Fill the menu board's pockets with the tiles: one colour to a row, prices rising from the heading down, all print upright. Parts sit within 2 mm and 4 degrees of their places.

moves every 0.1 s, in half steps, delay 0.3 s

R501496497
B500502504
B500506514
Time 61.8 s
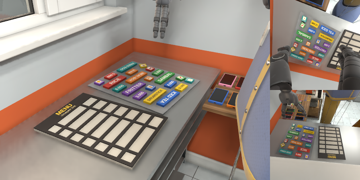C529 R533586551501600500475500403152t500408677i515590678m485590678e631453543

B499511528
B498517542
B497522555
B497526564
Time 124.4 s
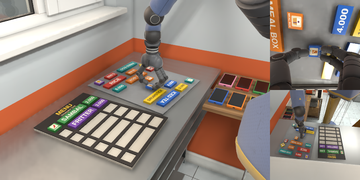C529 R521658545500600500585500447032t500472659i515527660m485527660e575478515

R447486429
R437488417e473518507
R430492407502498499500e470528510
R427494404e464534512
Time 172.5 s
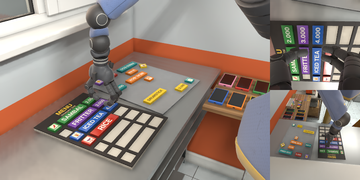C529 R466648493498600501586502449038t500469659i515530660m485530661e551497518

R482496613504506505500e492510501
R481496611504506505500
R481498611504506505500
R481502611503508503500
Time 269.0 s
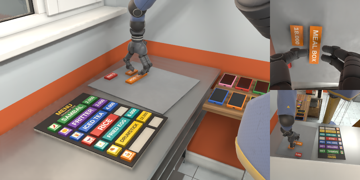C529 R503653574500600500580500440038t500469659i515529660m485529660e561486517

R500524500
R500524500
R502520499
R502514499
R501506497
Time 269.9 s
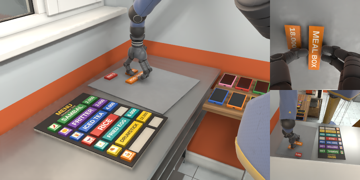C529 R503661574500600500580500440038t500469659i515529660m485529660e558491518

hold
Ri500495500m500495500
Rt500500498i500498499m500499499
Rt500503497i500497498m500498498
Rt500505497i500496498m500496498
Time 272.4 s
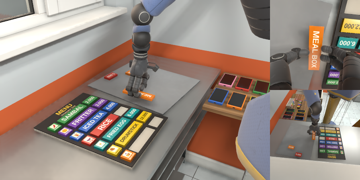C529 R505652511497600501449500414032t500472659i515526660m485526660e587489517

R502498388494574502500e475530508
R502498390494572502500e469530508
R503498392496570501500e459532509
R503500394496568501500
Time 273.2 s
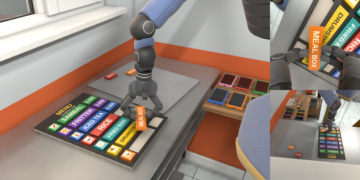C529 R507652465496600502400496503032t500472659i515526660m485526660e577501520

R502498460498524501500e473520500
R501498479500514500500
hold
R503498497
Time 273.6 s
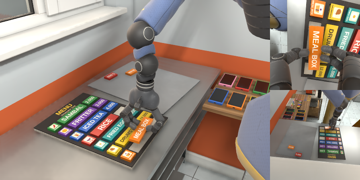C529 R507653448496600501409496541032t500472659i515526660m485526660e564506521

hold
hold
R503508495499500503500
R504518494499500504500
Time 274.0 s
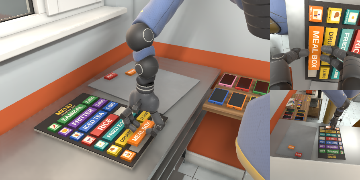C529 R507653446496600501411496546032t500472659i515526660m485526660e562508521

R505520496
R503516497
R501512497
R501506497
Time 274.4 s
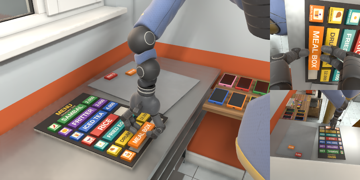C529 R508656445494600501412494546032t500472659i515526660m485526660e561508521

R502502499
R504500501499500498500
R502502499498500494500
R499504498498500492500
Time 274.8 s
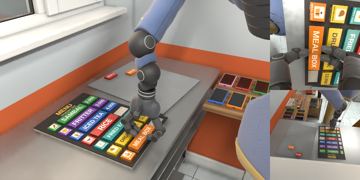C529 R508658445494600501412494546032t500472659i515526660m485526660e559509521

R499502498499500492500
hold
R501498497500500500500
hold
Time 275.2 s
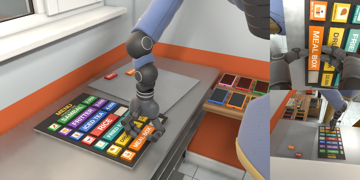C529 R508660445498600500411498546032t500472659i515526660m485526660e558510521

hold
hold
hold
Rt500503499i500498499m500498499
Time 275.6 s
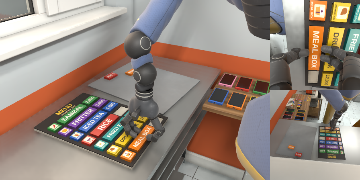C529 R508660445499600500411499546032t500472659i515526660m485526660e557510520

R501494497t500501500i500499500m500499500
R501490497t500498500i500502500m500502500
R502482499t500497500i500503500m500503500
R502474506
R500466513e536488501
R499464530e555484501
R498468547500502500500
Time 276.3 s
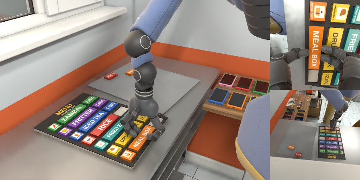C529 R508658445499600500411499546035t500470659i515528660m485528660e558509521

R496474573
R494478592500504500500
R492482612e575468492
R491486623500504500500e571476492
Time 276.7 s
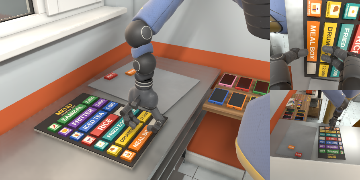C529 R508652451499600500412499547037t500469659i515529660m485529660e568506521

R491492627502504499500e554482493
R489496630502504499500e538486494
R489498628503504501500e528488495
R491498627503504501500e518492496
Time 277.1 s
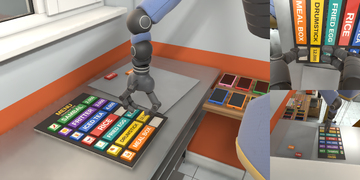C529 R506648474499600499413500549038t500469659i515529660m485529660e583499519

R491498627502504499500e504494499
R489496630502504499500e498498501
R489496628503504501500e488504502
R491498627503506501500e482508504
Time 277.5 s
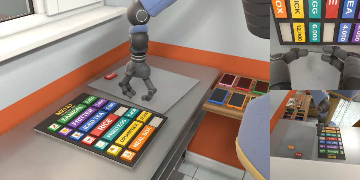C529 R504648501499600499414500551038t500469659i515529660m485529660e590496518

R491498627e477512505
R491496627502504499500
R489496628502504499500
R491498627502504499500
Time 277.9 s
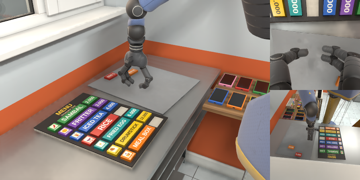C529 R501648529500600499416500554038t500469659i515529660m485529660e589495518

R491500627502504499500
R491502627503504501500e434532509
R490506617504504501500e431538508
R492510606504504501500e428540506
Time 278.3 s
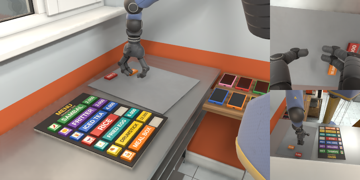C529 R499648556500600499418501557038t500469659i515529660m485529660e582497519

R494512584e432542505
R496512564502502499500
R496512541
R497510524
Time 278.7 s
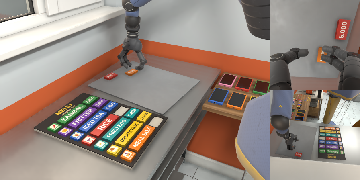C529 R497650581500600499419501559038t500469659i515529660m485529660e570503520

R501504508
hold
hold
hold
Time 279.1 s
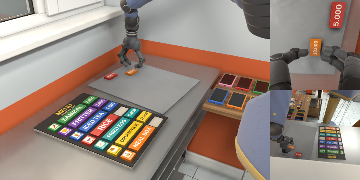C529 R496653592500600499420501560038t500469659i515529660m485529660e562507521

R499508496
R499518496
R498524494
R498524494
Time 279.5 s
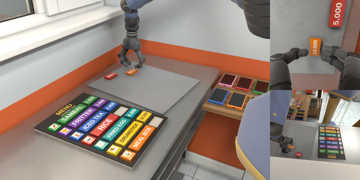C529 R496653592500600500420500560038t500469659i515529660m485529660e562508521

R501520496
R503516497
hold
R501500497
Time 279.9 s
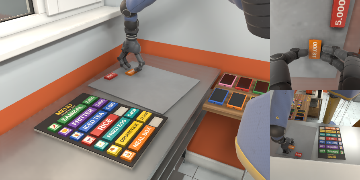C529 R496658591500600499420501560038t500469659i515529660m485529660e560510521

hold
hold
Rt500507500i500495500m500495500
hold
Ri500495500m500495500
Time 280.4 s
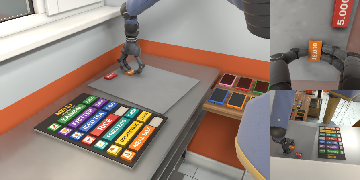C529 R496661591500600500420500560038t500469659i515529660m485529660e559511521

Rt500501498i500499499m500499499
Rt500503497i500498498m500498498
Ri500497498
R501492497t500504498m500497499
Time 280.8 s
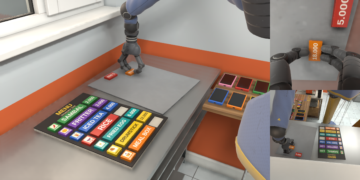C529 R496660591500600500420500560032t500472660i515527661m485527661e559511521

R501484497t500505498i500496499
R503476495m500496499
R503474489500494500500t500506498i500495499
R506474479500484500500
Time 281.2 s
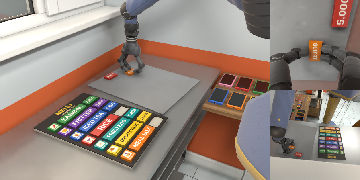C529 R496660592500600500420500560032t500472659i515527660m485527660e559511521

R508476466501474502500
R512480448501462502500
R517482429501448502500
R520486414500434500500
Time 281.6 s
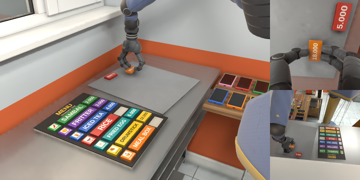C529 R496655589500600500415500553032t500472659i515527660m485527660e562507521

R523490402500424500500
R523492396501418502500e525460492
R524494391501416502500e522462491
R524496391501416502500e510462491
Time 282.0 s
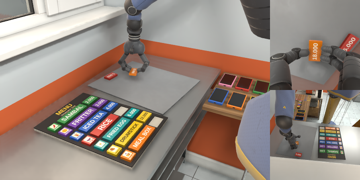C529 R500653574499600501401499515032t500472659i515527660m485527660e570498520

R524498391500416500500e503464491
R524498393500416500500
R522498394501416502500
R522496394501416502500
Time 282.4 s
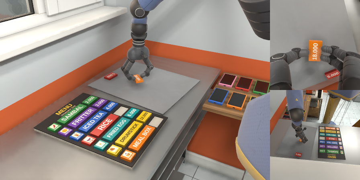C529 R505652552498600501411499455032t500472659i515527660m485527660e577487517

R524498393501416502500e496476493
R524500393503416501500
R524498393503416501500
R524498391503416501500
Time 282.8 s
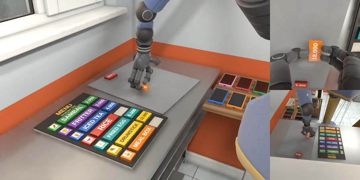C529 R510652529497600501453499412032t500472659i515527660m485527660e578478514

R524496393503416501500e486490496
R522498394503416501500e485496499
R524498393503416501500e481500500
R523500396503420501500e475504502
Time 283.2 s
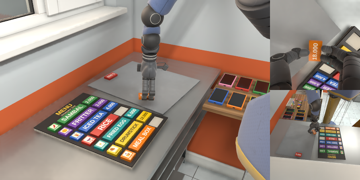C529 R515652507496600501512501401032t500472659i515527661m485527660e576472512

R522500405504426501500e476508504
R518500419504436501500
R514500434503450501500
R512502452500464500500
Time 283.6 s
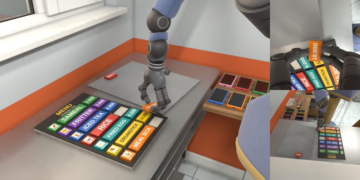C529 R520653486495600500566504425032t500472659i515527661m485527660e573471512

R507502468500476500500
R503500484500488500500
R502498493
hold
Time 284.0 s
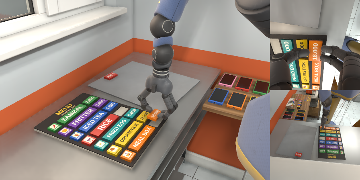C529 R522653474494600500587505451032t500472659i515527661m485527660e569472513

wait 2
R502506499
R503516501501500497500
R503520501
R499518498
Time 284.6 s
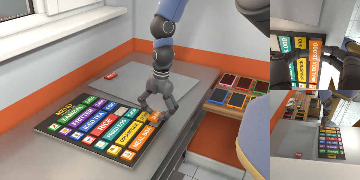C529 R522653472494600500589505454032t500472659i515527661m485527660e568473513

R501512497
R502506499
R504502499
R504502499
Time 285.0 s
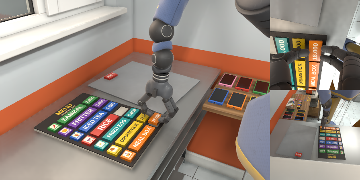C529 R523658473495600500589504454032t500472659i515527661m485527660e565476514

R502502499500500494500
R499504498501500489500
R497504499501500491500
R499500498
